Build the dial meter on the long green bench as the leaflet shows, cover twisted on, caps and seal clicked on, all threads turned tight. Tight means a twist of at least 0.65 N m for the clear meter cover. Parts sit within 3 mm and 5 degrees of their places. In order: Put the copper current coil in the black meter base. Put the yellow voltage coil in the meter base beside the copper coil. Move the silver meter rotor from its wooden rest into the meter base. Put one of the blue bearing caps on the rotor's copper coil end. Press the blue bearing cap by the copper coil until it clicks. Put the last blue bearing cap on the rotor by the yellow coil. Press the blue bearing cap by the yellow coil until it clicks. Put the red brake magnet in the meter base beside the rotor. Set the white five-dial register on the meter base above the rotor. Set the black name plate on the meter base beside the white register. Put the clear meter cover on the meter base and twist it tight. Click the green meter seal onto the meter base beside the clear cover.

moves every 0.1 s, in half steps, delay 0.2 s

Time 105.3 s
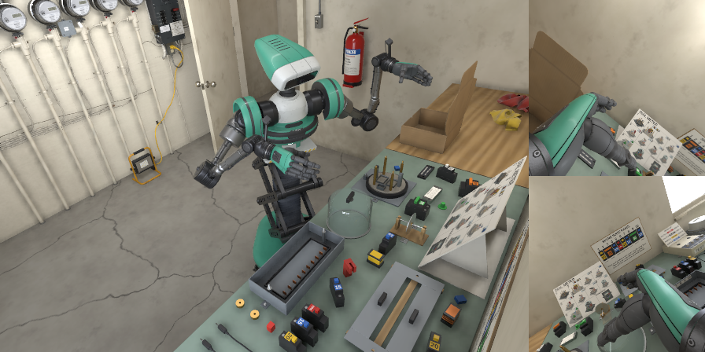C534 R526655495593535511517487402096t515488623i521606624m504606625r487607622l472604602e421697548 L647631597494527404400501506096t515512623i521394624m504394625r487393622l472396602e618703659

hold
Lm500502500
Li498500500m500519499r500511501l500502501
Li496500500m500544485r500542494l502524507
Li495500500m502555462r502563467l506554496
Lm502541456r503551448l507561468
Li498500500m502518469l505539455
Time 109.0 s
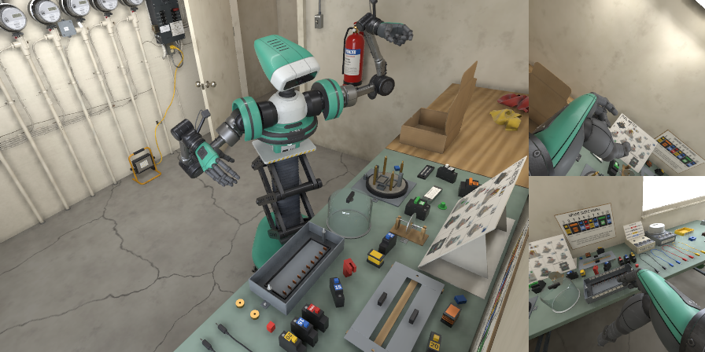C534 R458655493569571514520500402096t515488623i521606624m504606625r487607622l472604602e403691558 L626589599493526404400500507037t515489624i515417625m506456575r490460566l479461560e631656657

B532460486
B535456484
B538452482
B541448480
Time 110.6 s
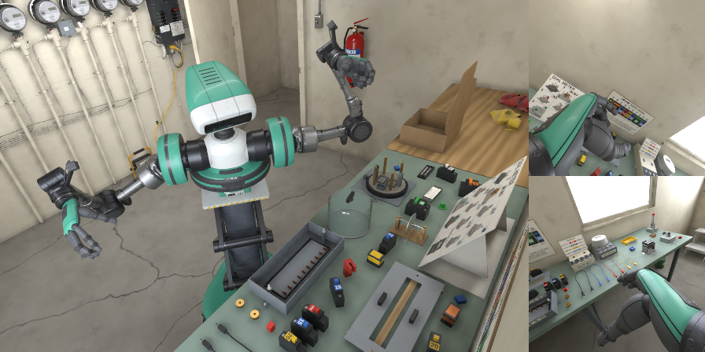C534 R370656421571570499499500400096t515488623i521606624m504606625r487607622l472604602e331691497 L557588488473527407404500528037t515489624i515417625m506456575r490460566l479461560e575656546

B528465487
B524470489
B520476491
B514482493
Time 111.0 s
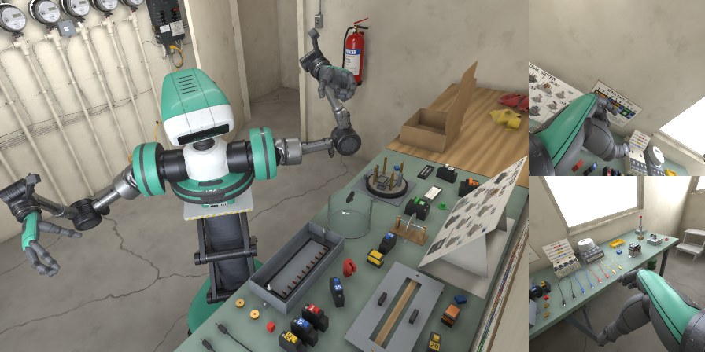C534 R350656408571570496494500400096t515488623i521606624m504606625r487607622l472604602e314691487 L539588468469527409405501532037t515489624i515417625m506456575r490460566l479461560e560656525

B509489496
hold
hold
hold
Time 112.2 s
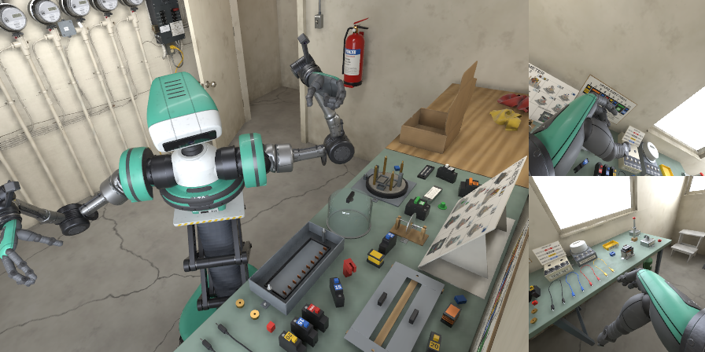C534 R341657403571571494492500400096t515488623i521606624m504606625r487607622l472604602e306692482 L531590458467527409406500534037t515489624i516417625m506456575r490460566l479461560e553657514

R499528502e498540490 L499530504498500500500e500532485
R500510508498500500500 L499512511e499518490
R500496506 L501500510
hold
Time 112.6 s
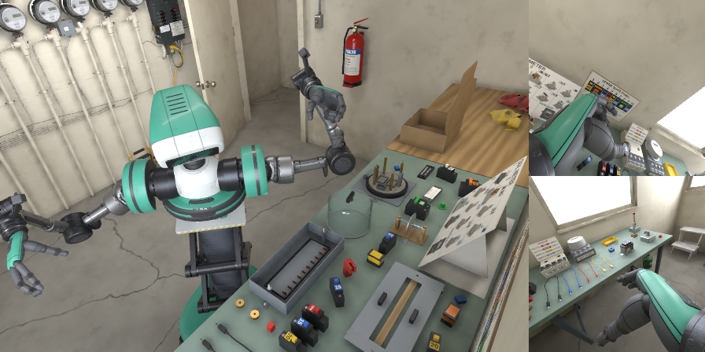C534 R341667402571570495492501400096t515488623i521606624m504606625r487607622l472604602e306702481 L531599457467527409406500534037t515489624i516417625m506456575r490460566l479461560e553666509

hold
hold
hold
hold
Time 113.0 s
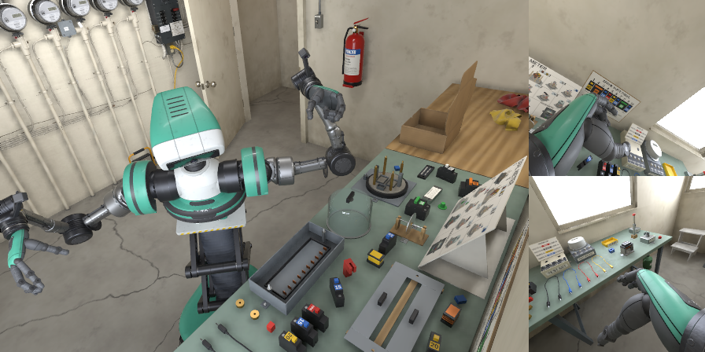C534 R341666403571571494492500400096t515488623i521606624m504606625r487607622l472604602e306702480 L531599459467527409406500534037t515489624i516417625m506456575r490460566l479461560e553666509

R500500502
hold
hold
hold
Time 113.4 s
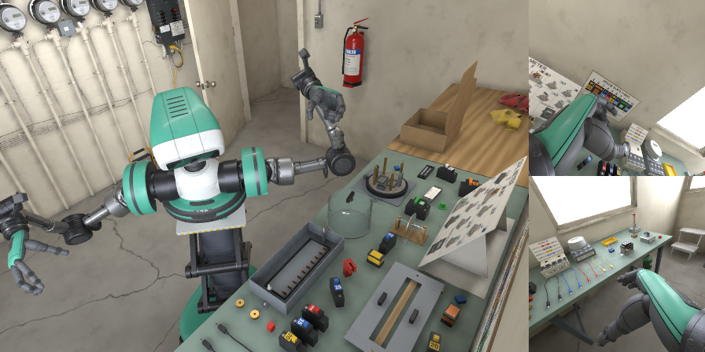C534 R341666403571571494492500400096t515488623i521606624m504606625r487607622l472604602e306702480 L531599459467527409406500534037t515489624i516417625m506456575r490460566l479461560e553666509

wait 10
L508500492502498500500
L522502480504494499500
L542506463510488498500
L559510448514484497500
L574514434517480496500
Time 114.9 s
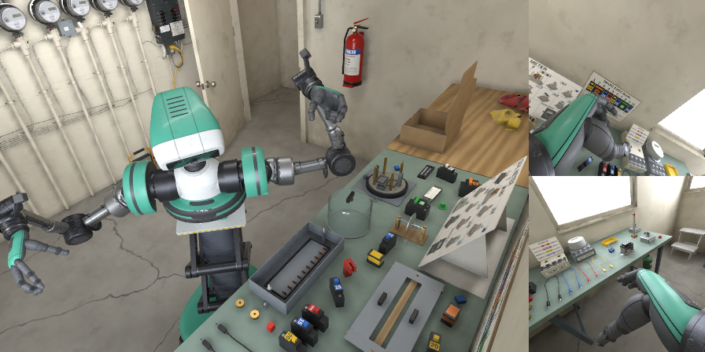C534 R341667403571571494492500400096t515488623i521606624m504606625r487607622l472604602e306702480 L533599457469528409405500532037t515489624i516417625m506456575r490460566l479461560e553666509

L584520425519476495500
L587532420522474497500
L586542423522472497500
L580554426522470498500
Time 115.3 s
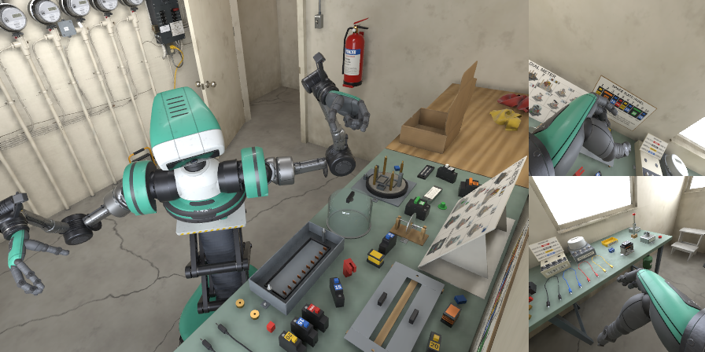C534 R341667403571571494492500400096t515488623i521606624m504606625r487607622l472604602e306702480 L547603444482539410402500520037t515489624i516417625m506456575r490460566l479461560e553665508

L577562429522470498500
L572572432523470500500
L567582438525470502500
L562590443524470504500
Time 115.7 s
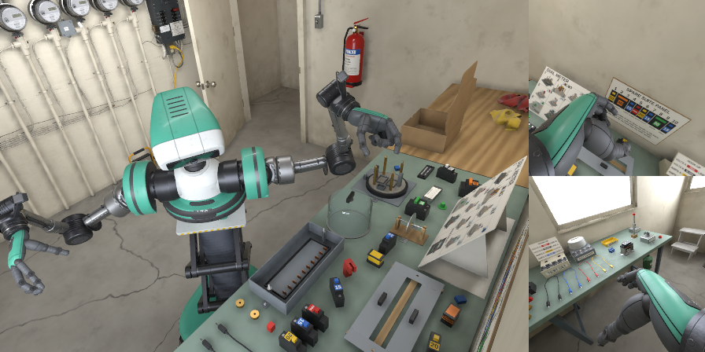C534 R341667403571571494492500400096t515488623i521606624m504606625r487607622l472604602e306702480 L565614429499554416400500501037t515489624i516417625m506456575r490460566l479461560e553664507

L557596447524470504500
L551600450522472505500
L548604453522472505500
L543606458520474507500
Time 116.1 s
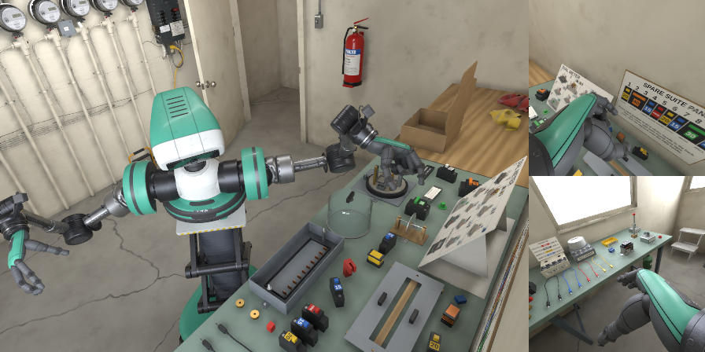C534 R341667403571571494492500400096t515488623i521606624m504606625r487607622l472604602e306702480 L578632418514568428402500480037t515489624i516417625m506456575r490460566l479461560e553662506

L540608461520474507500
L537604466518476508500e493464473
L533598469517478508500
L528592472515480509500
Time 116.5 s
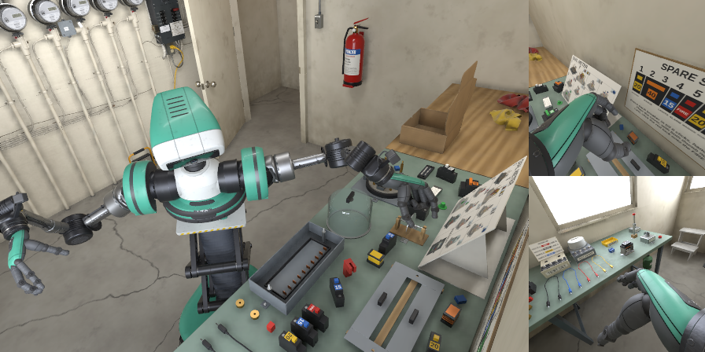C534 R341667403571571494492500400096t515488623i521606624m504606625r487607622l472604602e306702480 L588654409523578442407500462037t515489624i516417625m506456575r490460566l479461560e552655504

L527586475514482507500
L525582475512484507500
L525582477512484507500
L523582478511484510500
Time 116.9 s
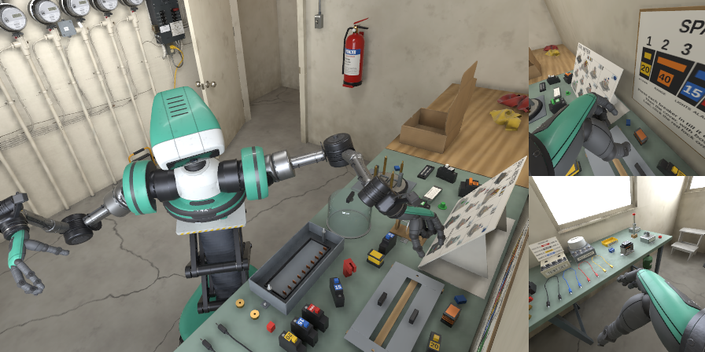C534 R341667403571571494492500400096t515488623i521606624m504606625r487607622l472604602e306702481 L594674404527585455414500449037t515489624i516417625m506456575r490460566l479461560e550648496

L523582478511484510500
L522574480508486508500
L518562483508488506500
L514544488505490505500
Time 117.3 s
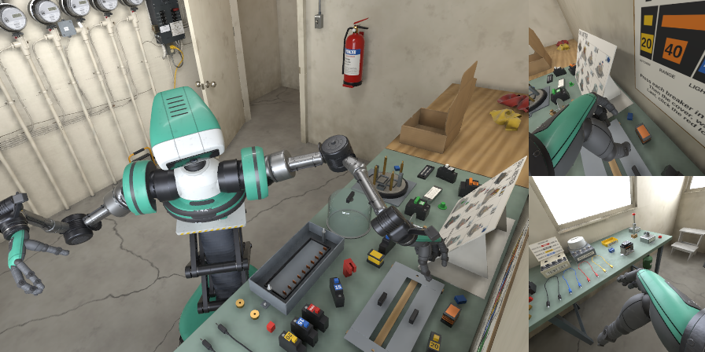C534 R341667403571571494492500400096t515488623i521606624m504606625r487607622l472604602e306702481 L599692400526590466420500440037t515489624i516417625m506456575r490460566l479461560e546645484

L508528492505494503500
L503512497
L500504500
hold
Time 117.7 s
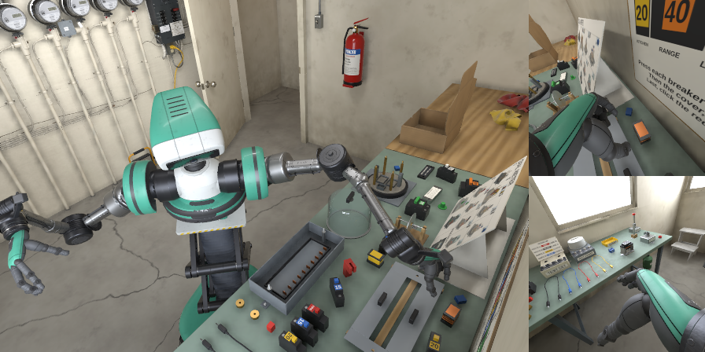C534 R341667403571571494492500400096t515488623i521606624m504606625r487607622l472604602e306702481 L602702397525593472425500434037t515489624i516417625m506456575r490460566l479461560e543647474

hold
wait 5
L502498501
hold
L500498502
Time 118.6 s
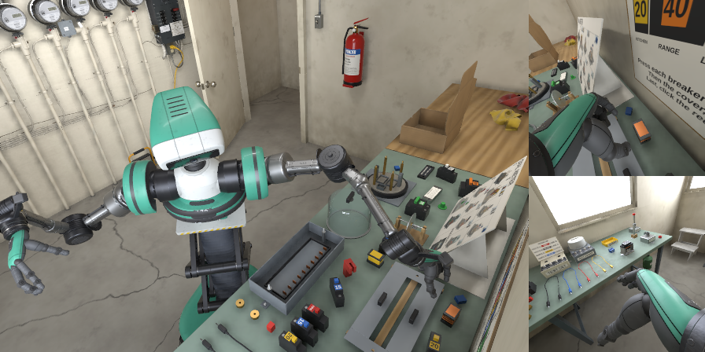C534 R341667403571571494492500400096t515488623i521606624m504606625r487607622l472604602e306702481 L602703397525593472425500434037t515489624i516417625m506456575r490460566l479461560e543647474

hold
hold
hold
L503506497
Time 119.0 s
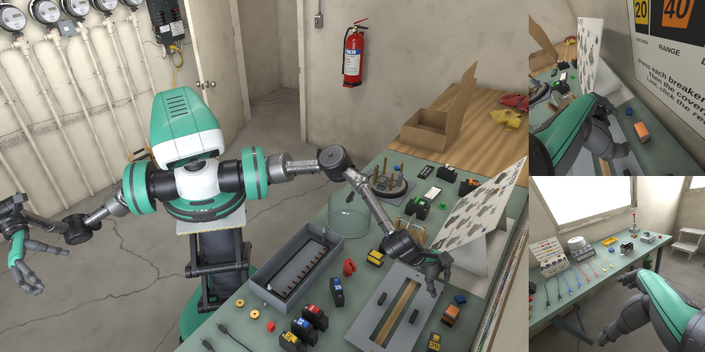C534 R341667403571571494492500400096t515488623i521606624m504606625r487607622l472604602e306702481 L602702397525593472425500434037t515489624i516417625m506456575r490460566l479461560e543647474

L508514492500498500500
L513528484498498500500
L517540479498498500500
L523550476
L524552473498498500500
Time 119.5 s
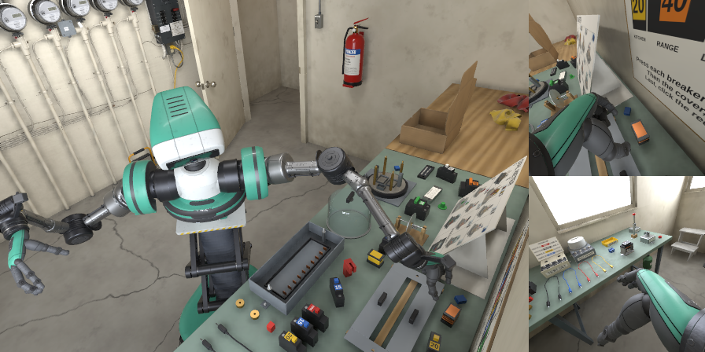C534 R341667403571571494492500400096t515488623i521606624m504606625r487607622l472604602e306702481 L603705395525593472425500433037t515489624i516417625m506456575r490460566l479461560e542648471

L521548476
L516542482
L512532489
L506524492
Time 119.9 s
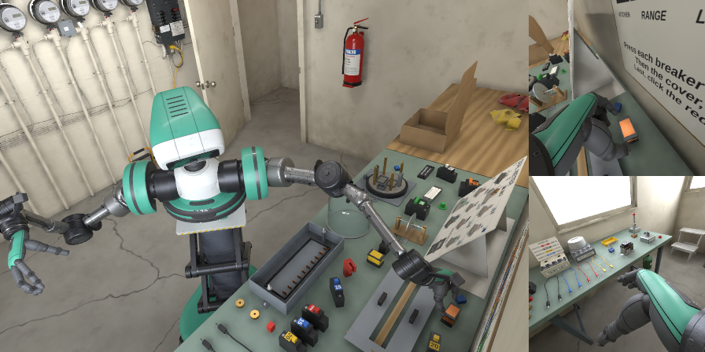C534 R341667403571571494492500400096t515488623i521606624m504606625r487607622l472604602e306702481 L608716390525593471426499432037t515489624i516417625m506456575r490460566l479461560e539655462

L505514495
L503508497
L502504500
hold
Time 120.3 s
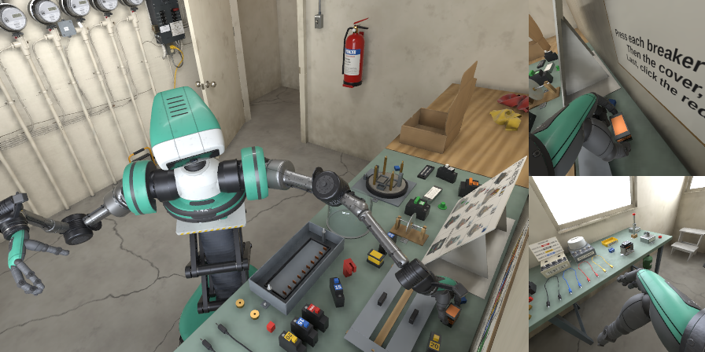C534 R341667403571571494492500400096t515488623i521606624m504606625r487607622l472604602e306702481 L609721388525592471426499433037t515489624i516417625m506456575r490460566l479461560e537660458

hold
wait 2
Lt500494500i500505500
hold
Lt500494500i500505500
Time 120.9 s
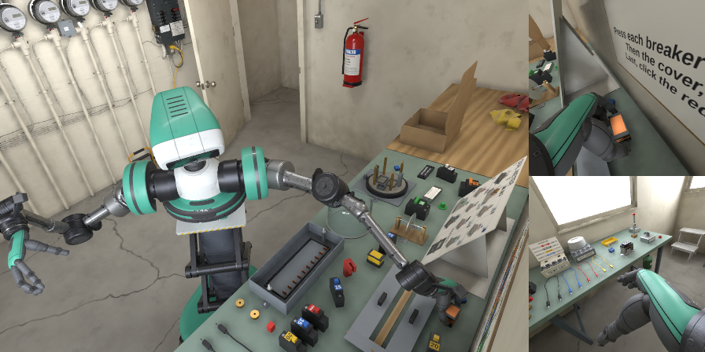C534 R341667403571571494492500400096t515488623i521606624m504606625r487607622l472604602e306702481 L610722388525592471426499432037t515489624i516417625m506456575r490460566l479461560e536660458

Lt500496500i500504500
Lt500497500i500504500
Lt500497500i500504500
Lt500497500i500504500
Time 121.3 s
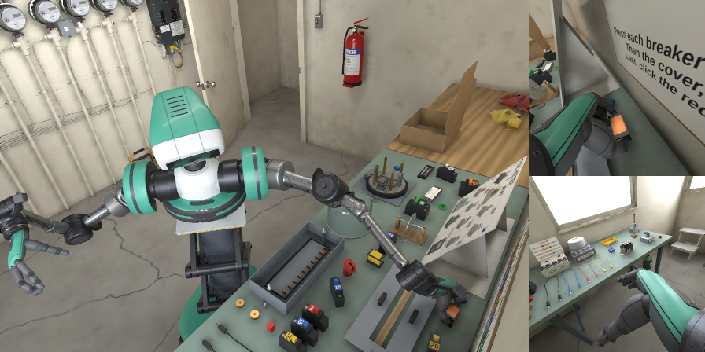C534 R341667403571571494492500400096t515488623i521606624m504606625r487607622l472604602e306702481 L610722388525592471426499432027t515482624i516424625m506456575r490460566l479461560e536660458

Lt500496500i500499500
Lt500497500i500503500m500500499
Lt501491499i501509499m500500497r500500497l500499498
Lt501485497i501517497l501500497
Lt501484497m500500497r500500497l501500497
Lt501482496i502517496m500500497r500500497l501500497
Lm500500497r500500497
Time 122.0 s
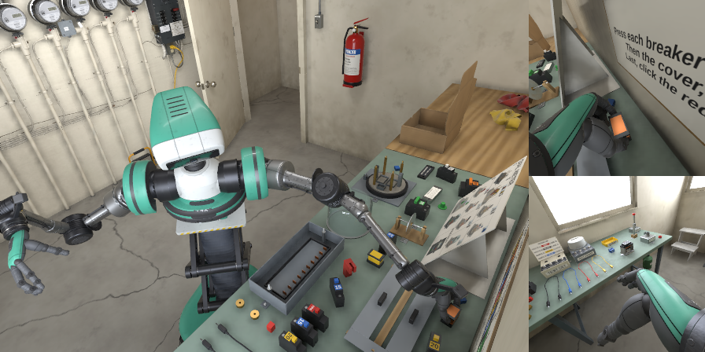C534 R341667403571571494492500400096t515488623i521606624m504606625r487607622l472604602e306702481 L610722388525592471426499432023t515480624i516427625m506456572r490460564l479461558e536660458

Lm500500497r500500497l500500498
Lm500500497r500500497l500500498
hold
L500498502m500500497r500499497l500499498
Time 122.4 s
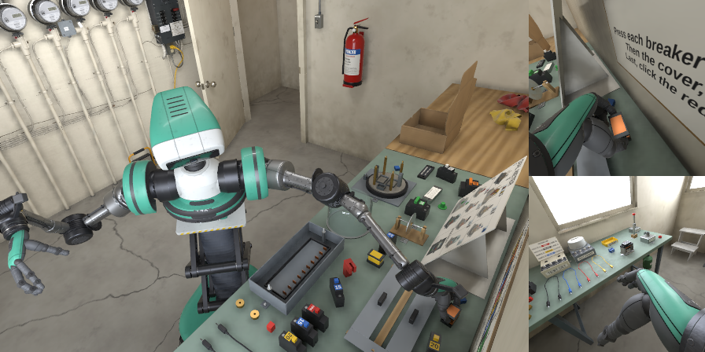C534 R341667403571571494492500400096t515488623i521606624m504606625r487607622l472604602e306702481 L610722388525592471426499432022t515479624i516427625m506456568r491460560l479461555e536660458

L502490501
L501478504m500500497l500499498
L495460512m500499498r499499499
L485446522
L467434533
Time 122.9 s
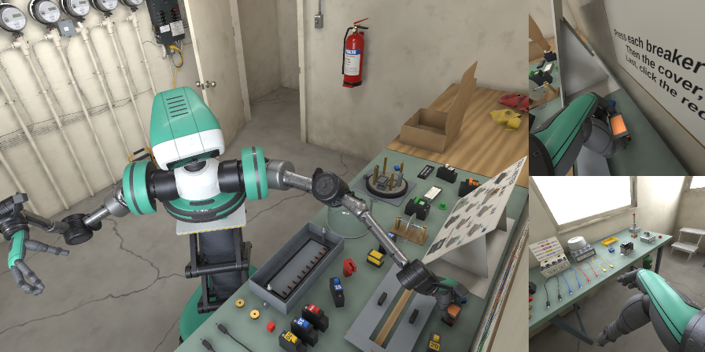C534 R341667403571571495492500400096t515488623i521606624m504606625r487607622l472604602e306702481 L610720388525592471426499433022t515479624i516427625m506456564r491459557l479460552e537659458

L450432539i501517496r500498499l500499499
L438442538
L434456531
L446470522
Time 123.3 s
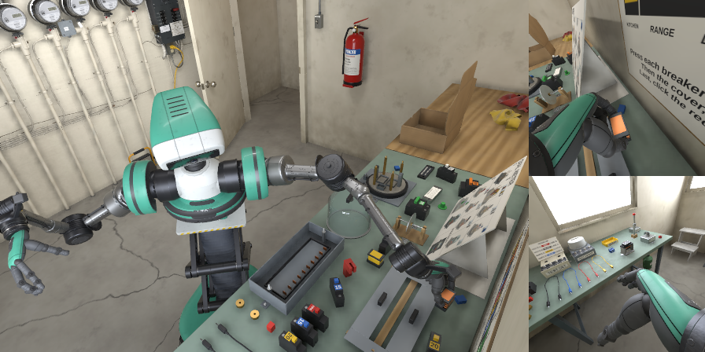C534 R341667403571571495492500400096t515488623i521606624m504606625r487607622l472604602e306702481 L604709394525592471426499432022t515479624i516427625m506455563r490458556l478459551e542649469

L464480513
L484490508
hold
hold
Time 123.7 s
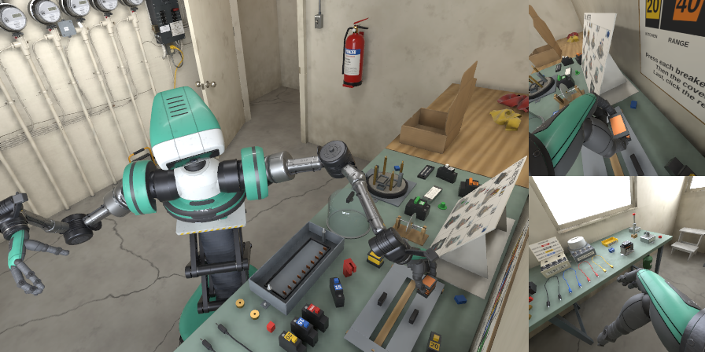C534 R341667403571571495492500400096t515488623i521606624m504606625r487607622l472604602e306702481 L594702399525592471426499432022t515479624i515427625m506455563r490457556l478458550e545645479

L500498500
hold
hold
L498496500
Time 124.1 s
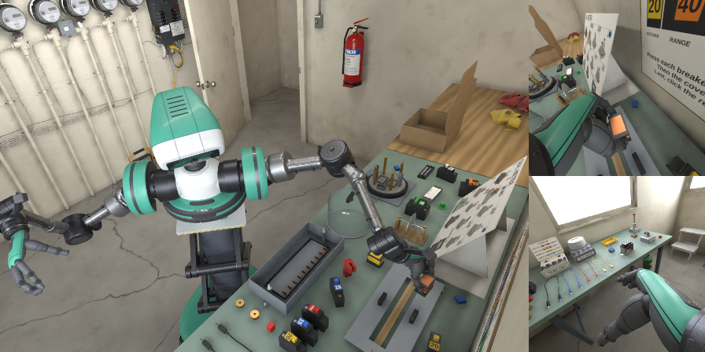C534 R341667403571571495492500400096t515488623i521606624m504606625r487607622l472604602e306702481 L593702400525592471426499432022t515479624i515427625m506455563r490457556l478458550e545645479

R499490502 L499488502
R499474504e499476502 L499472502e494474501
R499458504498500499500e500458508 L500456502e492454500
R499446504e499442513 L499440502e487438499
R499444504e495438512 L497438505e487440499
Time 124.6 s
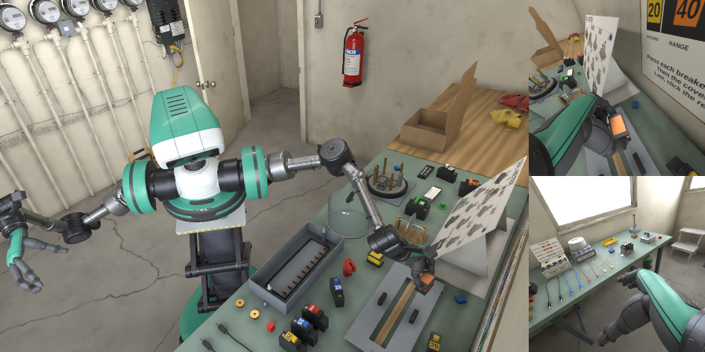C534 R341663403571571494492500400096t515488623i521606624m504606625r487607622l472604602e305700480 L593699399525593471426499432022t515479624i515427625m506455563r490457556l478458550e545644479

R499448502e496440509 L499444502e489446499
R500452500e496444509 L500450500e489448499
R500460498e499452511 L500460500500500500500e491452498
R500458500e498450509 L500456500e489454497
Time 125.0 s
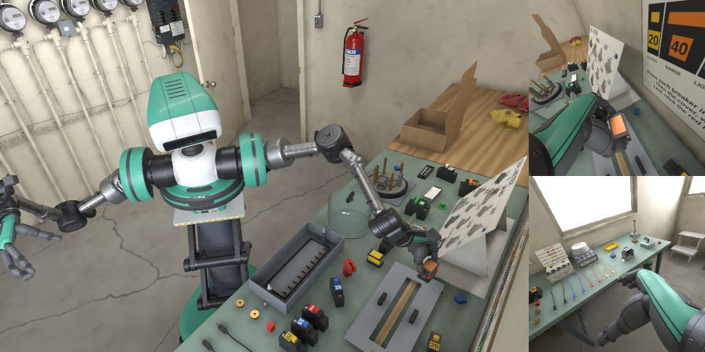C534 R341652404571570494492499400096t515488623i521606624m504606625r487607622l472604602e305688483 L593687400525592471426499432022t515479624i515427625m506455563r490457556l478458550e542632479

R498462500e498452509 L500460500e491456496
R500460500e498450509 L500458500e491456496
R500462498e498450509 L498458500e491456496
R500458498500500502500e498448509 L498456500e491458498
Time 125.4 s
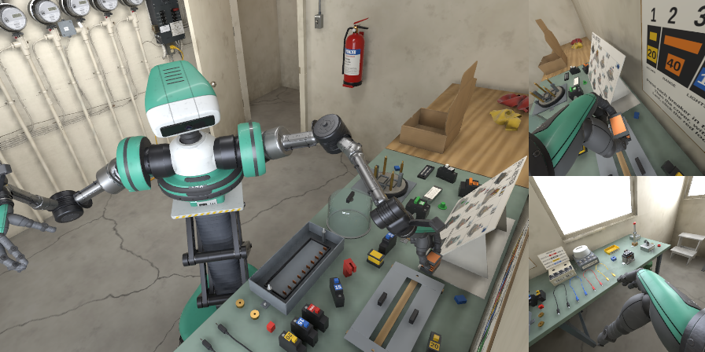C534 R341644404571570494492499400096t515488623i521606624m504606625r487607622l472604602e304678485 L593679400525592471426499432022t515479624i515427625m506455563r490457556l478458550e540623478

R500462500e498450509 L498460500e491460496
R500466500e501456510 L500466498e492462494
R500482498e503470512 L500480498e492470494
L500492500
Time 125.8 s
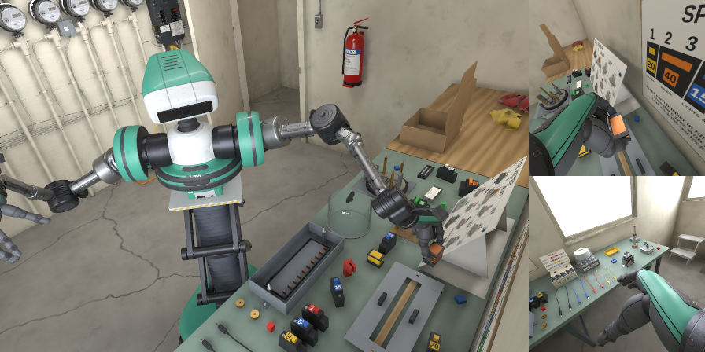C534 R341635403570571494492500400096t515488623i521606624m504606625r487607622l472604602e304668486 L593670400525592471426499432022t515479624i515427625m506455563r490457556l478458550e538614478

R500502498502500500500
hold
L500494500500500500500
hold
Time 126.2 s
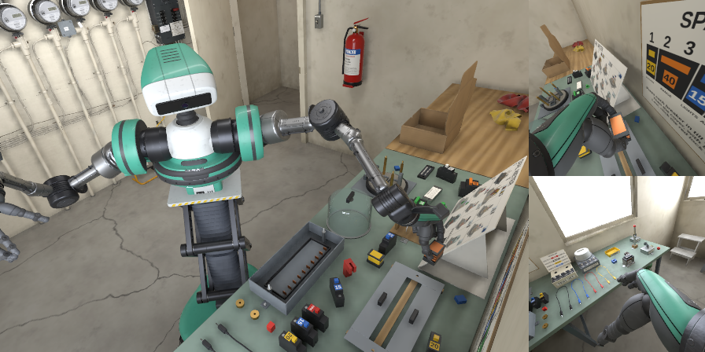C534 R341634403571571495492501400096t515488623i521606624m504606625r487607622l472604602e304664488 L593670400525592471426499432022t515479624i515427625m506455563r490457556l478458550e538610477

hold
B498503505
B494510517
B489518532
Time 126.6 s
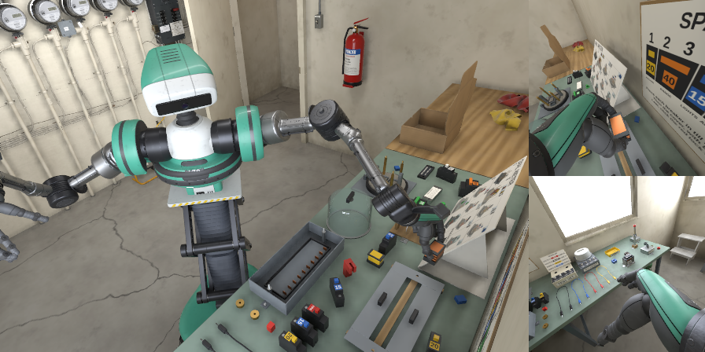C534 R341634403571571495492501400096t515488623i521606624m504606625r487607622l472604602e304663488 L593669400525593471426499432022t515479624i515427625m506455563r490457556l478458550e538610477

L508500506 B485525546
R511492510 B480531557
B476537567
B474541574
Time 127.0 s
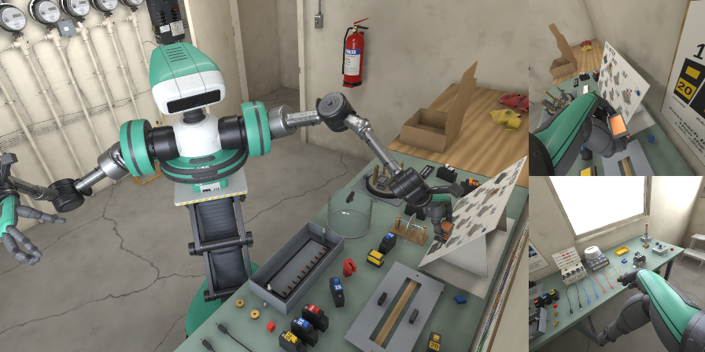C534 R359634400571570502502501400096t515488623i521606624m504606625r487607622l472604602e312663483 L610669422528592474433499425022t515479624i515427625m506455563r490457556l478458550e546610490

B473542579
B472542580
B472541578
B474539572
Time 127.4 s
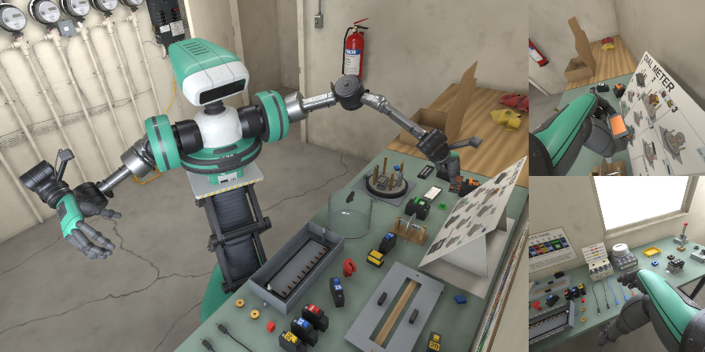C534 R400634403569571517523501403096t515488623i521606624m504606625r487607622l472604602e336664473 L642670476532593480450499413022t515479624i515427625m506455563r490457556l478458550e563610527

B478535564
B482529554
B486522542
B491515528
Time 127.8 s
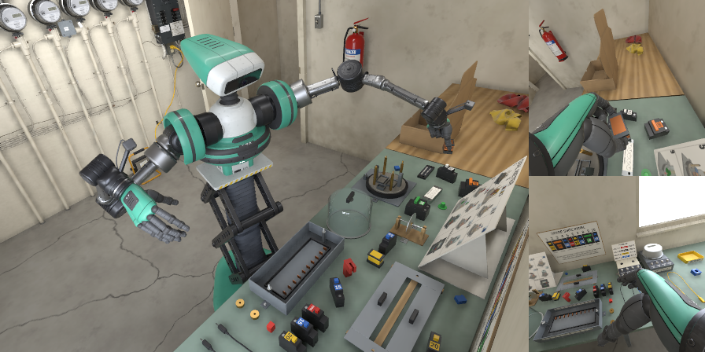C534 R437634413564571530542500409096t515488623i521606624m504606625r487607622l472604602e361663469 L659670532535593486468498405022t515479624i515427625m506455563r490457556l478458550e572610568

B496507513
hold
hold
hold
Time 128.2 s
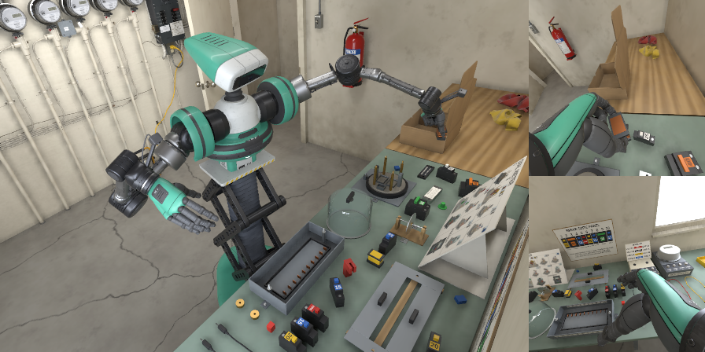C534 R449634418562571534548500412096t515488623i521606624m504606625r487607622l472604602e372663468 L663670552536592489475498403022t515479624i515427625m506455563r490457556l478458550e574610586

hold
hold
hold
hold
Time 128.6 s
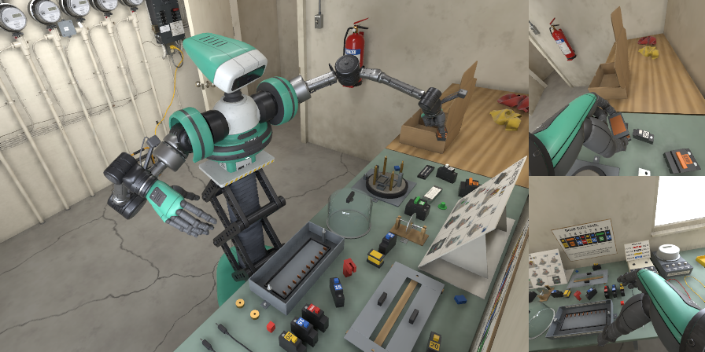C534 R449634417562571534548501412096t515488623i521606624m504606625r487607622l472604602e371663468 L662669551537592489475499403022t515479624i515427625m506455563r490457556l478458550e574610586

hold
L489496497500508500500
L479498497500518500500
L462498497500534500500
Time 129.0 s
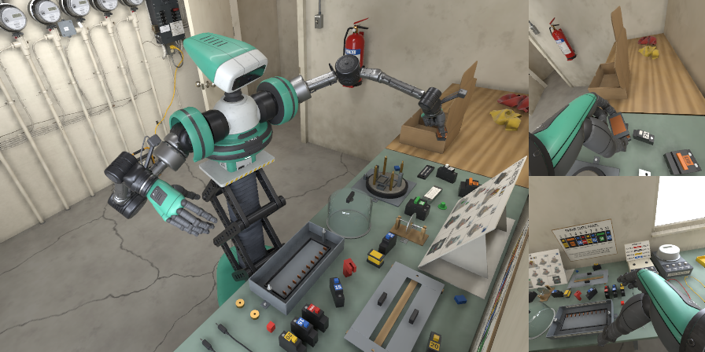C534 R449634417562571534548501412096t515488623i521606624m504606625r487607622l472604602e372663468 L662669551536592489475499403022t515479624i515427625m506455563r490457556l478458550e574610586

L448498497500548500500
L434500492500562500500t501484496
L427502490500570500500
L433504488500568500500
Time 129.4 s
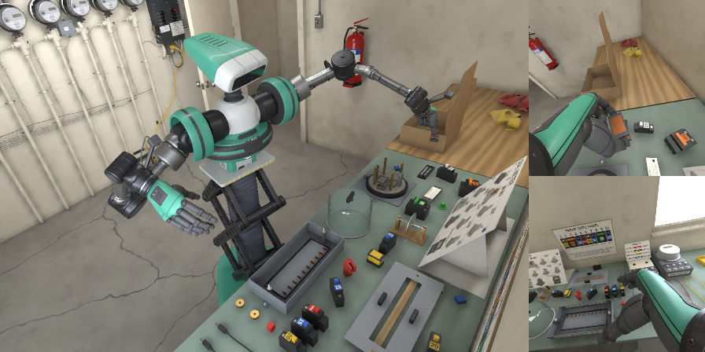C534 R449634417562571534548501412096t515488623i521606624m504606625r487607622l472604602e372663468 L654669550532593480450499413022t515479624i515427625m506455563r490457556l478458550e572609599

L442504490500562498500
L448504488500558500500
L448504488500560500500e471688540
L449504494500562500500e460664522
